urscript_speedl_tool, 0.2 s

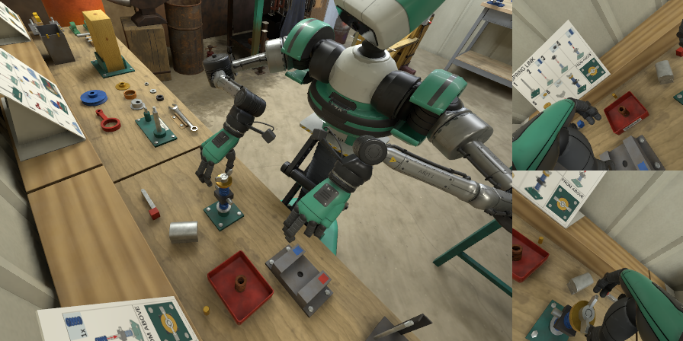R -52 555 478, 0 100 0, -78 0 -63, 52, tips 11 15 124, 23 83 126, 7 83 125, -10 40 66, -21 39 59. L 156 507 304, 0 100 0, 77 0 64, 67, tips 15 -6 124, 24 -87 125, 7 -88 125, -10 -40 66, -21 -39 59. Camera 755, 7 74 67, 100 -10 0

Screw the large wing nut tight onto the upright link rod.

speedl(in_tool([0.092, 0.047, 0.002, 0.00, 0.00, 0.00]), a=5) # right
rq_move(100) # right
set_thumb([0.004, -0.013, -0.003]) # right
set_index([0.000, 0.000, 0.000]) # right
set_middle([0.000, 0.000, 0.000]) # right
set_ring([0.000, 0.000, 0.000]) # right
set_little([0.000, 0.000, 0.000]) # right
speedl(in_tool([-0.001, 0.000, 0.000, 0.00, 0.00, 0.00]), a=5) # left
rq_move(76) # left
set_thumb([0.000, 0.000, 0.000]) # left
set_index([0.000, 0.000, 0.000]) # left
set_middle([0.000, 0.000, 0.000]) # left
set_ring([0.000, 0.000, 0.000]) # left
set_little([0.000, 0.000, 0.000]) # left
